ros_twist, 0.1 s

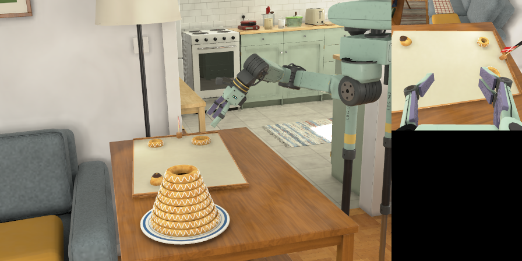R 654 -293 155, 52 -38 -76, -50 -86 10, 94. Base. Camera 1523 1100 614, -47 -83 -29, -86 51 -5

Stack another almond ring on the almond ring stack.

twist: {linear: {x: -0.130, y: -0.192, z: -0.078}, angular: {x: -0.01, y: 0.01, z: -0.34}}
gripper: {position: 0.094}
cmd_vel: {linear: {x: 0.000, y: 0.000}, angular: {z: 0.00}}
